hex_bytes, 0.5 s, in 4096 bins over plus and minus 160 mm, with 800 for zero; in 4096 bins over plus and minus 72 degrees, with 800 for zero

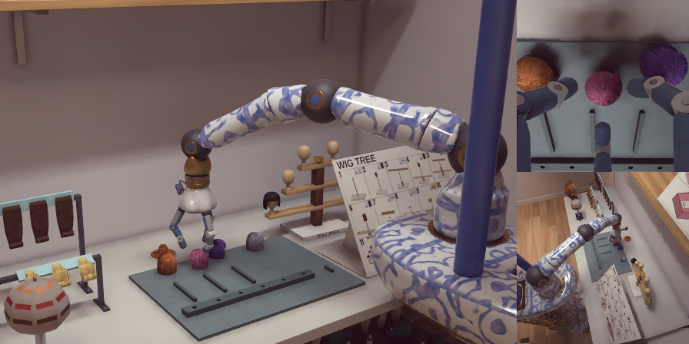R -140 674 1538, 0 100 -1, 100 0 9, 56, tips 0 -37 147, 31 18 146, -31 18 146. Base. Camera 747, 0 30 95, 100 -1 0

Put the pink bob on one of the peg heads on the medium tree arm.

7FC7FC95C7FD80082B9A5800800800800800800800800800800800800
